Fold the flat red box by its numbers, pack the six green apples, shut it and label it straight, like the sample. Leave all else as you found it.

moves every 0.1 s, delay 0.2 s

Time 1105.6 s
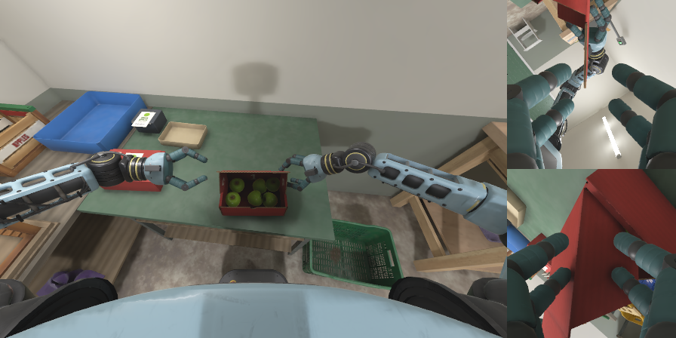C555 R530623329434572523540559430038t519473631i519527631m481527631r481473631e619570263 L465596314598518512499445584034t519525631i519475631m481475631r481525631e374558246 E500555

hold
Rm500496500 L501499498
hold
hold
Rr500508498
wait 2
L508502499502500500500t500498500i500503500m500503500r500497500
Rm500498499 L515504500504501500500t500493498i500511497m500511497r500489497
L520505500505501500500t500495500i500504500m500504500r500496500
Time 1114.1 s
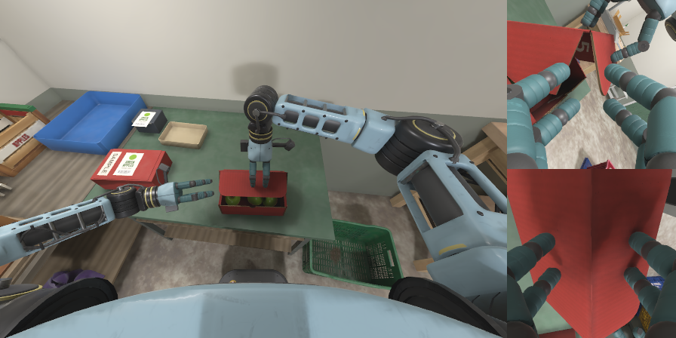C555 R504612322500598481498481402062t519461631i519540631m481540631r481462631e575560302 L464615314596517523526415454026t519519631i519477632m481481631r481519631e377570246 E500555

L496518577474513528500t500499500i500503500m500501500r500498500
Rm500496500 L510521570477509529500t500496499i500506498m500507498r500494498
Ri500496500 L526525559481505528500t500499501i500502501m500500501r500499501
Ri500496500 L544528541487500525500t500497500i500504499m500505499r500495499
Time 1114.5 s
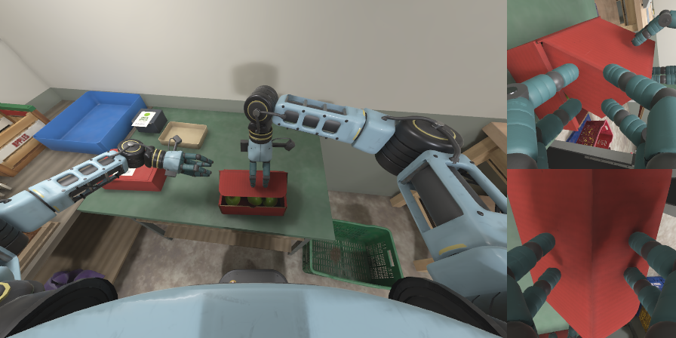C555 R504612321500598481498481402062t519461631i519539631m481540631r481462631e575560302 L460622338589546497543414473019t519517630i519482630m481483630r481517630e391578273 E500555

L556530526493496522500t500500501i500501501m500500501r500500501
L562531515497493519500t500496499i500506499m500506499r500495499
Ri500496501m500495500 L563532509499492516500t500501500i500498501m500499501r500502501
L555532502500494512500i500499501
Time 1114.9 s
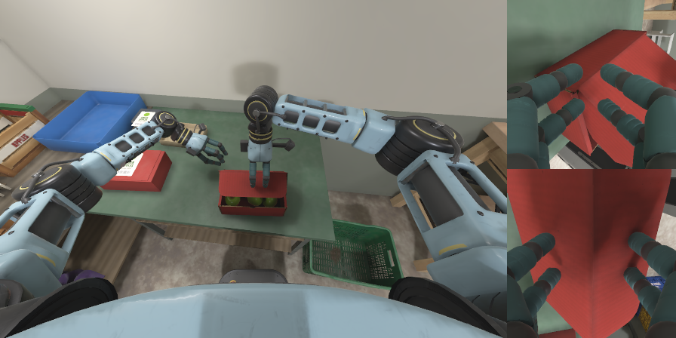C555 R504612321500598481498481402062t519461631i519539631m481540631r481462631e575560301 L473632352573567488566426485014t519515631i519485630m481486630r481514630e410577289 E500555

L545531496501496507500t500502501m500497501r500503501
L533526490e519507504
L524521487
L514512490
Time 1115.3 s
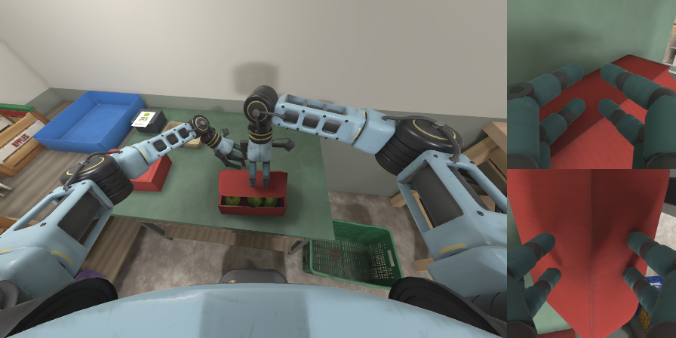C555 R504612321500598481498481402061t519461631i519539631m481539631r481462631e574560301 L490642354564576491576435490015t519515631i519485631m481486631r481515631e421580293 E500555

L507506494
L503502497
hold
hold
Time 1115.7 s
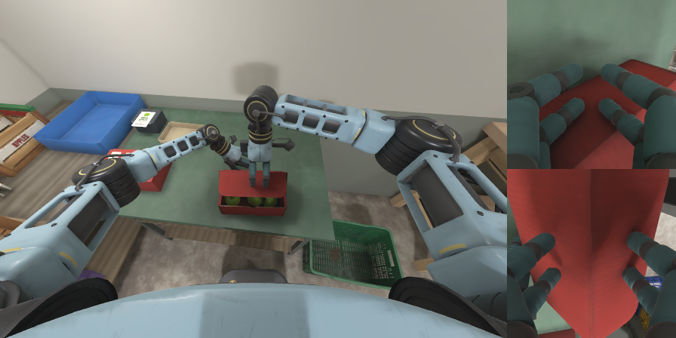C555 R504612321500598481498481402061t519461631i519538631m481538631r481462631e575560301 L495647351564577492576436490015t519516631i519485631m481485631r481515631e422581293 E500555

hold
R501506495508500500500t500501500i500498500m500498500r500501500
R500511491516500500500i500499500 L500499500
R500513489522500500500t500505500i500493500m500493500r500507500
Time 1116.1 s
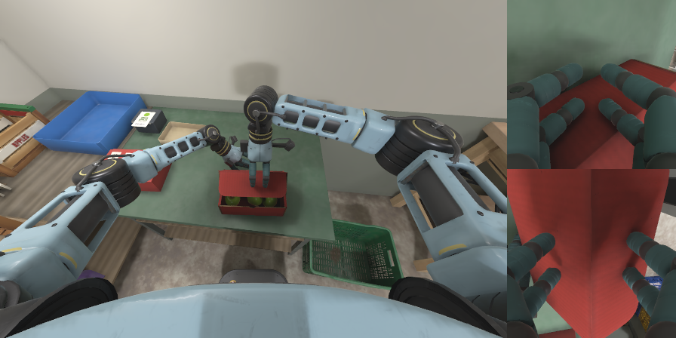C555 R504612321500598483498483402061t519461631i519538631m481538631r481462631e575560301 L495647351564577492576436490015t519516631i519485631m481485631r481515631e422581293 E500555

R500513490524500500500t500506500i500490499m500490499r500509499 L501499500
R500512493525500500500
R500513495525500499500i500493499
R500513495525500499500
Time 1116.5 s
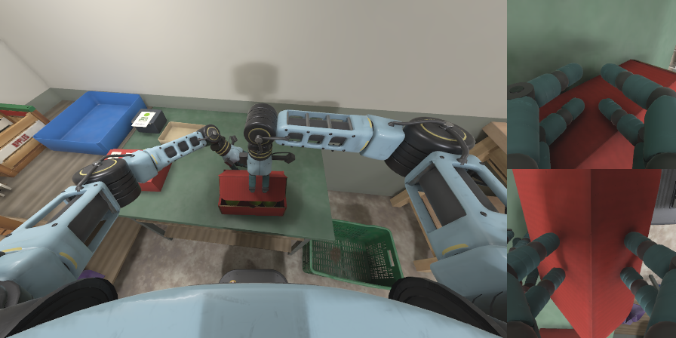C555 R504616318500600509497509400050t519467631i519533631m481533631r481469631e579559300 L495647351564577492576436490015t519516631i519485631m481485631r481515631e422581293 E500555

R500513495525500500500m500497500
R501514494526500500500
R501516493525500500500
R500519491523500499500
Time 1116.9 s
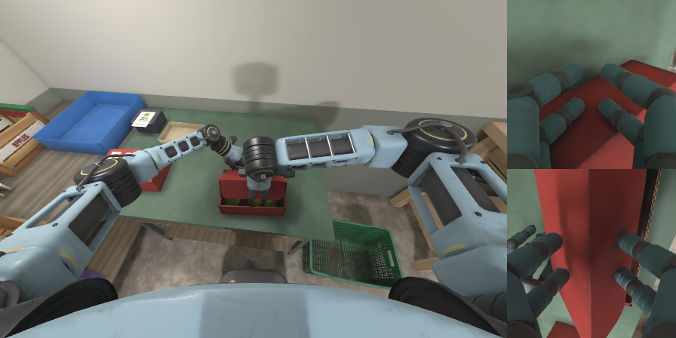C555 R504620318501593537497537407047t519467631i519530630m481530630r481470630e579560300 L495647352564577492576436490015t519516631i519485631m481485631r481515631e423581293 E500555

R499520489520500499500
R499520488516500500500
R499518489511500500500
R500512492507500500500
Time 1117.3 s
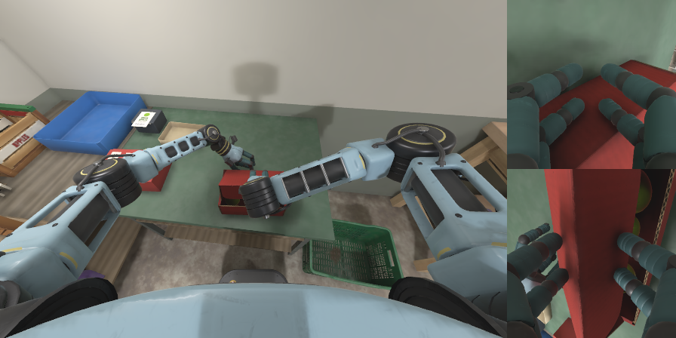C555 R504626315502581558498558419046t519467631i519530630m481530630r481470630e575564301 L495647352564577492576436490015t519516631i519485631m481485631r481515631e423581293 E500555

R500506496502500500500
R500502496493500500500i500500501m500500501r500501500e503497500
R500500495485500501500t500498500i500504501m500504501r500498501e509494499
R500499494479500501500t500497500i500505501m500505501r500497501
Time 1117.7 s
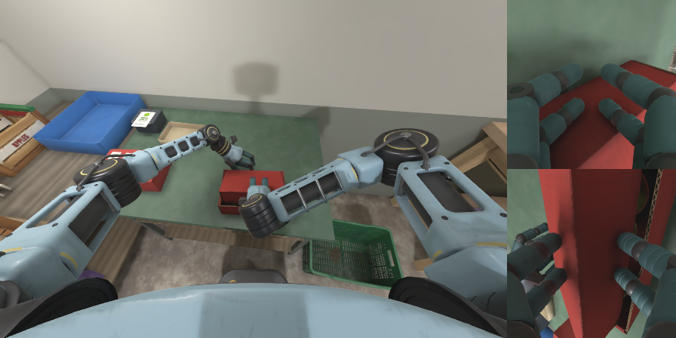C555 R504629313502580561498561420047t519467631i519530630m481530630r481468630e573566301 L495647351564577492576436490015t519516631i519485631m481485631r481515631e423581293 E500555

R500499493477500501500t500495500i500507500m500507500r500494500
R500501492476500501500t500496500i500506500m500506500r500495500
R500503492477500501500t500495500i500506500m500506500r500495500
R499504492479500501500i500503500m500503500r500496500
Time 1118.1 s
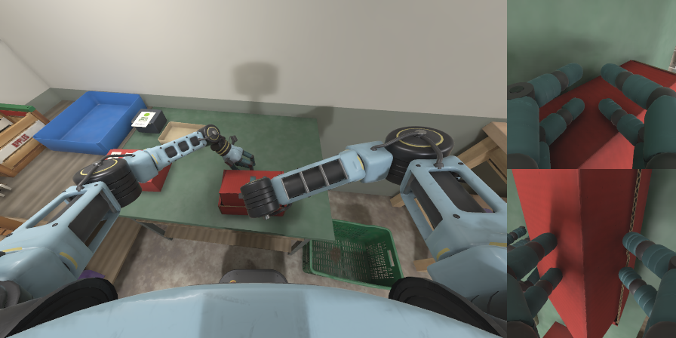C555 R504629310501592539497539408060t519461631i519537631m481537631r481461631e577564300 L495647351564577492576436490015t519516631i519485631m481485631r481515631e422581293 E500555

R499504493483500501500
R500503495489500501500
Ri500498500m500498500r500502501
Rt500507500i500490499m500490499r500511500
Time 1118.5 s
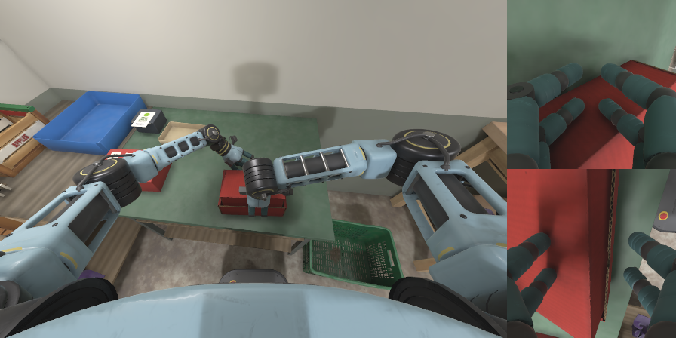C555 R504630308500598520497520402067t519457631i519540631m481540631r481457631e579565299 L495647351564577492576436490015t519516631i519485631m481485631r481515631e422581293 E500555

Rt500509500i500489499m500489499r500513500
Rt500510500i500489499m500489499r500514499
Rt500509499i500492499m500492499r500514499
Ri500496500m500496500r500510499
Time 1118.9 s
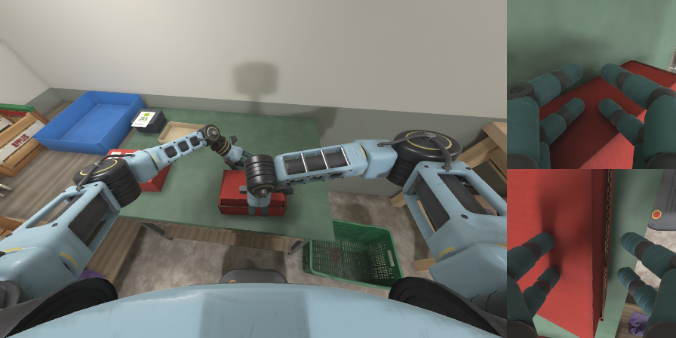C555 R504631307500598518497518402051t519463631i519530630m481530630r481464631e579566299 L495647351564577492576436490015t519516631i519485631m481485631r481515631e422581293 E500555

R500502498498500500500t500502500i500502500m500502500r500504500 L500499499
R500504497497500500500t500498501i500506501m500506501r500499500
R500506497496500500500t500496501i500508501m500508501r500498500 L500499500500501500500
R500507497496500500500t500496500r500497500 L500499501
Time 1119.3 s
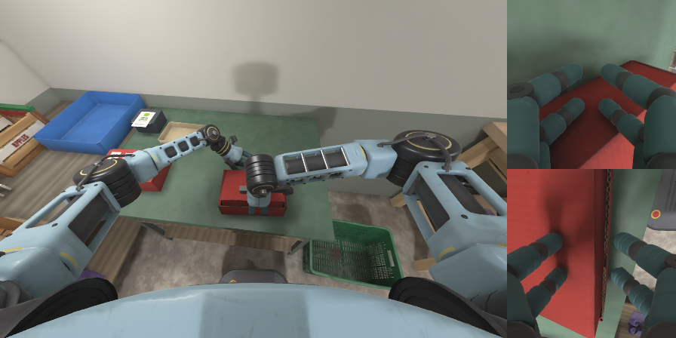C555 R504631307500599516497516401046t519467631i519529630m481529630r481468631e579566299 L495647351564577492576436490015t519516631i519485631m481485631r481515631e422581293 E500555

R500508497495500500500i500505500m500505500r500497500
R500508498495500500500t500497500i500504500m500504500r500497500 L500500502
R500508498496500500500 L500500502
R500508499496500500500i500503500m500503500r500497500 L500499502
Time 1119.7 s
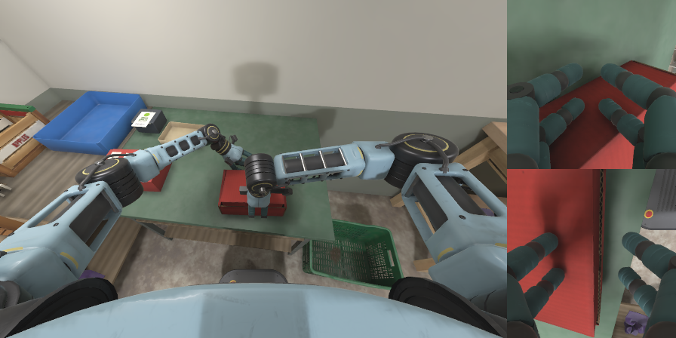C555 R503633307500599511497511401056t519463631i519535631m481535631r481465630e579567299 L495647352564577492576436490015t519516631i519485631m481485631r481515631e424581293 E500555

R500508499t500499500r500497501 L500499501
R500508499497500500500 L500499502
R500508499497500500500t500497500i500503500m500503500r500497500
R500508499497500500500r500497500 L500499502
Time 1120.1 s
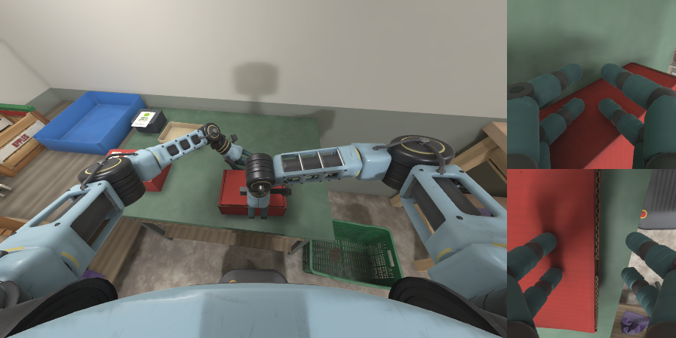C555 R503636306500600508497508400059t519462631i519538631m481538631r481462631e579569298 L495647353564577491576436490015t519516631i519485631m481485631r481515631e425581294 E500555

R500506499
Rr500497500
R500503499499500500500
hold
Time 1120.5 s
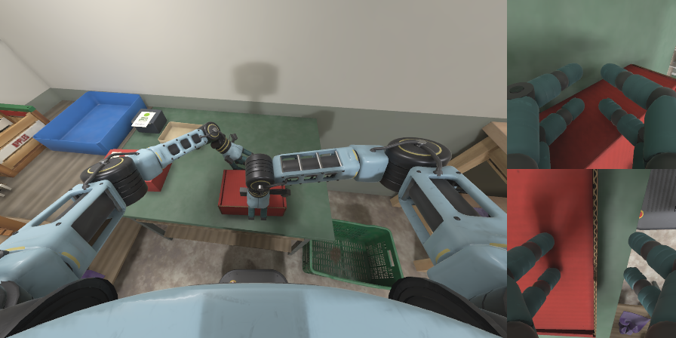C555 R503638306500600506497506400064t519460631i519540631m481540631r481461631e578570298 L495647354564577492576436490015t519516631i519485631m481485631r481515631e426580294 E500555

R500500500500500500500t500499501
Rr500497501
hold
Rr500500501
Rr500502500
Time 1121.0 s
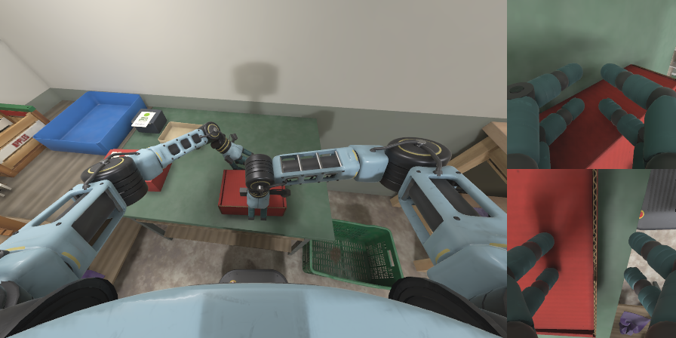C555 R503637306500600506497506400063t519460631i519540631m481540631r481458631e578569298 L495647354564577492576436490015t519516631i519485631m481485631r481515631e426580294 E500555

hold
R500503500499500500500 L500499500
R500505500498499500500 L499500501
R499507500497499501500
L499500501
hold
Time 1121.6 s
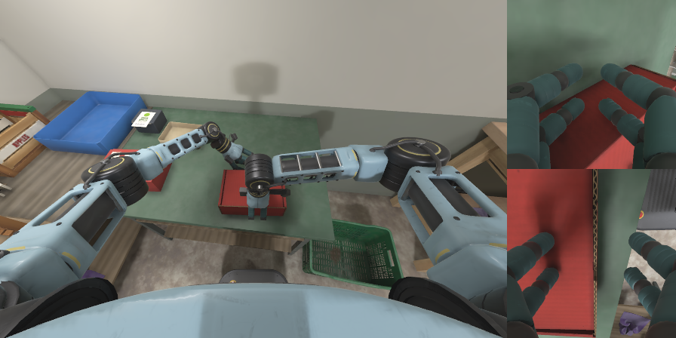C555 R503638306500600506497506400064t519460631i519540631m481540631r481459631e578570299 L495647355564577492576436490015t519516631i519485631m481485631r481515631e426581295 E500555

R500500500500500500500t499499500 L500500500
hold
hold
Rr500501500
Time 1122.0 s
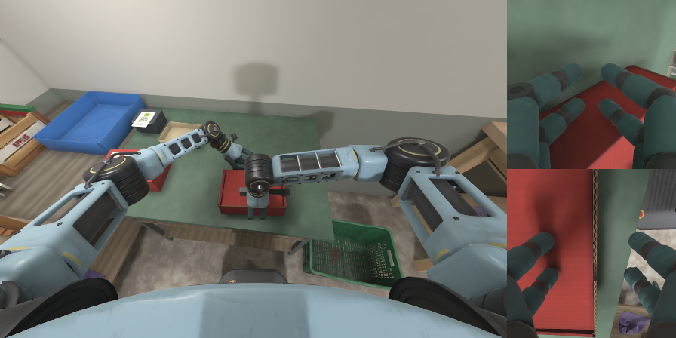C555 R503638306500600506497506400064t518460631i519540631m481540631r481460631e578570298 L495647355564577491576436490015t519516631i519485631m481485631r481515631e427580294 E500555

hold
hold
R501499499 L500498498
R501493499e500493500 L500492499e503493500
R500484499e500484500 L500483499e503484500
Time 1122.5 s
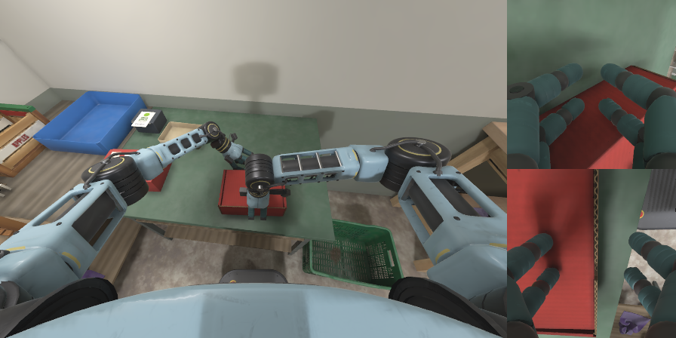C555 R503637306500600506497506400065t518459631i519540631m481540631r481460631e578570298 L495647354564577492576436490015t519516631i519485631m481485631r481515631e426580294 E500555

R500475498t501501500r500499500e500476500 L500474498e502476501
R500469498e500472500 L500469498e500472501
R500468498e500472500 L500468498e500472501
R500471499e500473500 L500471499e502473501
